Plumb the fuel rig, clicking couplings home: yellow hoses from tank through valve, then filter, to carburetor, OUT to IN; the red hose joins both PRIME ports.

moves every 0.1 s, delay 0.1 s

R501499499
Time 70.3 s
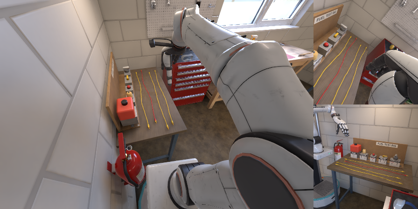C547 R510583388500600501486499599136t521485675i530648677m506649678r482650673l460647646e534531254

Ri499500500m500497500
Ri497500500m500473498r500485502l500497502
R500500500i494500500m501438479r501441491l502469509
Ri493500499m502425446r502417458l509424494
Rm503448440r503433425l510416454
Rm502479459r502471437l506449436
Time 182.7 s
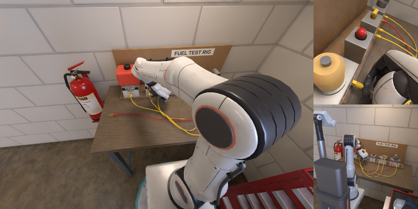C547 R498627387477594525597521512000t524556654i527573656m509562601r486557590l470556581e527531275

Ri506475482m500500496r500500496
Rm500500496r500501496l500501497
R500499504500501501500m500500496r500501496l500501497
R499500506501502501500m500500496r500501496l500501497
R499499508501502500500m500500496r499501496l500501497
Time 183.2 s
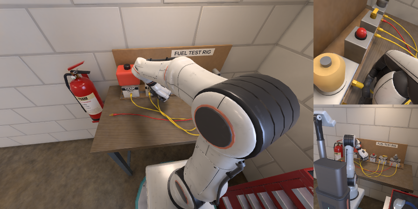C547 R498627387477594525597521511000t524556654i527573655m509562594r486558584l470558576e527531275

R498498510500501500500m500501496l500501497
R498498512499501500500r499502498l500501498
R498498513500501500500m500502498r500502498
R498498513
Rr500501499
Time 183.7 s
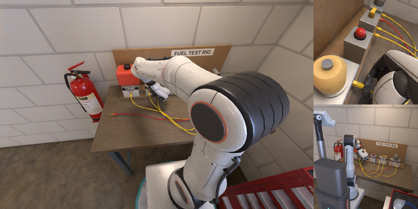C547 R497627389478594526597521507000t524557653i527573655m509564589r486560580l469559572e526532278

hold
hold
R497498515
R497498517
Rt505527484
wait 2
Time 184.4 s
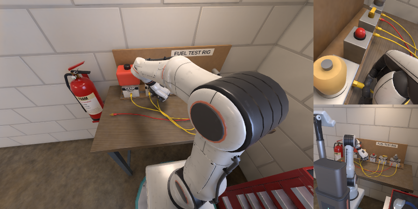C547 R497627389477594527597521507000t524557653i527573655m510564589r486561579l469559572e526532278

R497497519
R497497520
hold
R497497520
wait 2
R499498507t504524486i505477485m500499501r500500501l500500501
R501499496t502511493i502490493m500497505r500499502l501498505
R502499495t501497499i500505499m499499509r500498507l501497510
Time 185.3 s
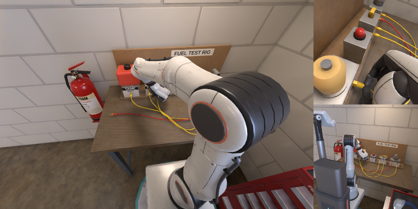C547 R497627389477593528597521508000t524557653i527573655m510564589r486561580l469559572e526531277

R502499497497498499500t500492501i498511501m499499509r500497512l501498506
R502499499498497500500t500491502i498512502
R502499500499497500500t500494502m500500503r500499506l500500502
Rt500497501i500502501m500500503
R500498499500499500500t500501500i500499500m500500503l500500502
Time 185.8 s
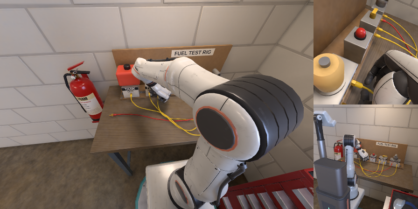C547 R498627386477594525597521512005t524548655i525586657m509562600r486557593l469556581e527531274

R500499499m500500503l501500502
Rm500500503
Rm500500503
Rl500499501
R501499500t500504500i501494500
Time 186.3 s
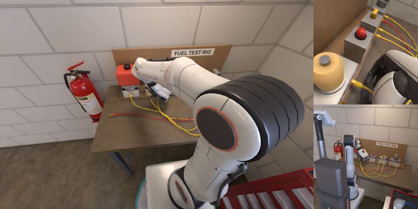C547 R498627386477594525597521512004t524549655i525586657m509561605r486557594l470556584e527531274

R501499501
Rt500504500i501494500
Rt500504500i500494500l501500500
Ri500494499
Rt501504499i501494499
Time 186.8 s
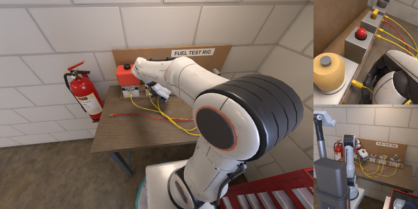C547 R498627387477594525597521512000t524552655i526578657m509561605r486557594l469555584e527531274

R501500501t501500499i501494499
Rt501501499i501498499
Rt502513494i502489493m500500498r500501498l500501498
Rt504524487i504479486m500500495r500500496l501500496
Rt505531482i506473480r500500496l501501496
Rm500500495r500500496l501501496
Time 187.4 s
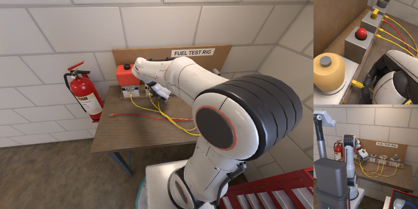C547 R498627387477594525597521512000t524555654i527574656m509562601r486557591l470556581e527531274

Ri506474481m500500496r500500496l501501496
R500497502499501500500m500500496r500501496
R499495505497502500500m500500496r500501496l500501497
R498495507496503500500m500500496r499501496l500501497
R498495509m500500496r499501496l500501497
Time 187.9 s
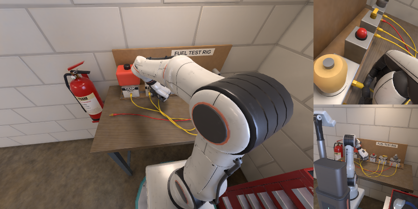C547 R498627387477595522597521509000t524557654i527574656m509562595r487558584l470558576e526531276

R498495511500501500500m500501496r499501497l500501497
R497495514r500502498
R497495516i506473481m500502498r500502498l500501499
R497495518
R496495519m500501499r499502499
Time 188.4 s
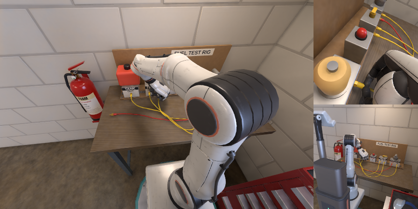C547 R497627389478595522598521506000t523557654i526575656m509563590r486560580l469559573e525532280

Rt506527483
hold
hold
R499497506t506523485i506475483m500500501r500500501
R502499496t504511493i503487492m500501505r500498505l500500503
R502499495t502497499i500503499m500496510r501495508l502496507
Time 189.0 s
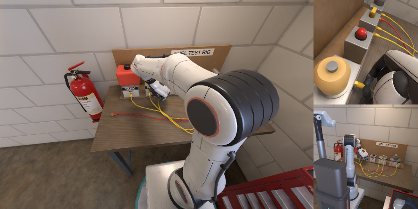C547 R497627389478595523597521506000t523558654i526575656m509564589r485561580l469560572e525532279

R501499498500498500500t501491500i498510500m499496513r500498507l502495508
R501499499502497500500t501491501i497511501m499499511l501498508
R502500498502496500500t501494501i498507501m500500503r500500503l500500505
R501500499502497500500t500498500i499501500m500501502r500500503
Rt500501500r500500503
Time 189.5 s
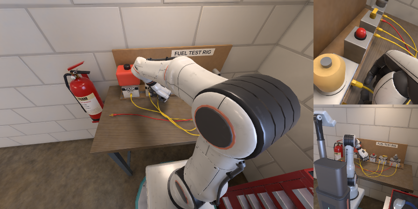C547 R498627386477594525597521512004t525548655i526586657m509561604r486558589l470555583e527531274

R501499499500500500500r500500503l500500501
hold
Rt500503500i501497500
R500499500t500504500i501495500r500500501
R500499501t500504500i501495500
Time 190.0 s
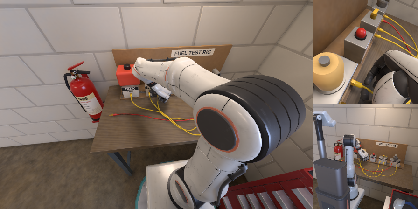C547 R498627386477594525597521513001t525550655i526584657m509561605r486557593l469555585e528531274

R501500501t500504500i500495500
Ri500495500
Rt500504500i500495500
Rt501504499i501494499
R501500501t501500499i501494499
Rt500501499i500498499
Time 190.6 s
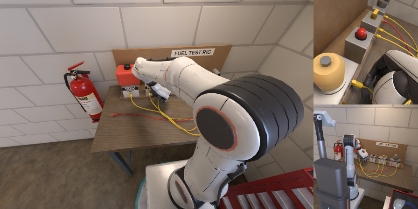C547 R498627387477594525597521513000t524553656i526577658m509561605r486557594l469555585e527531274

Rt502512494i502489493m500500498r500500498l501500498
Rt503524488i504480486m500500496r500500496l501501496
Rt505531482i506473480m500500495r500500496
Rm500500495r500500496l501501496
Rm500500495r500500496l501501497
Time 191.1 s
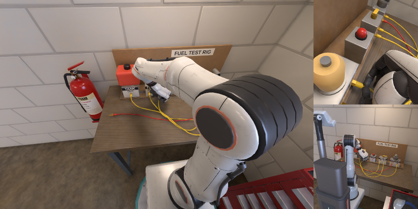C547 R498627387477594525597521512000t524556654i527574656m509562601r486557590l470556581e527531274

R500498501m500500496r500500496l501501497
R499496503498501500500m500500496r500501496l500501497
R499495506496503500500m500500496r500501496l500500497
R498495508497503500500m500500496r500501496l500501497
R498495510m500501496r499501496l500501497
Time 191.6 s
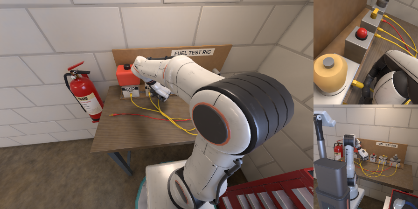C547 R498627387477595523597521511000t524557654i527575656m509562595r486558585l470558577e526532277

R498495512500500500500l500501497
R498495515500500500500m500502498r499502498l500501498
R497495517
R497495519m500501499r500502499
R497495519
